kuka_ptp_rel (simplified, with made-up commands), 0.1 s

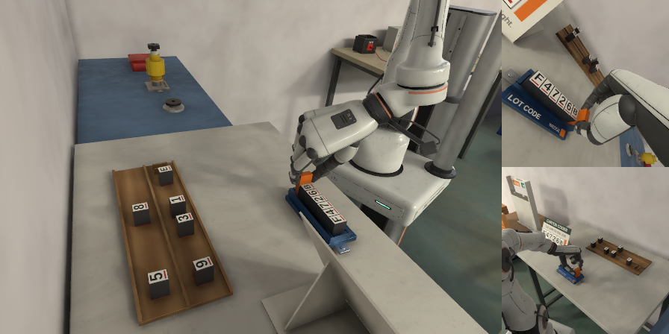R joints -26 -18 140 -74 67 56, 441 5 910, -7 -37 -93, 92 -38 8, 10, tips 21 45 176, 22 89 177, 9 64 89, -14 60 80, -31 60 72. Torso joints 393. Base. Camera 966 332 1316, -61 -58 -54, -72 69 7

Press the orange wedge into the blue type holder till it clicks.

PTP_REL {A1 0.19, A2 0.43, A3 0.40, A4 -0.27, A5 -0.71, A6 0.95}
GRIP(0.0)
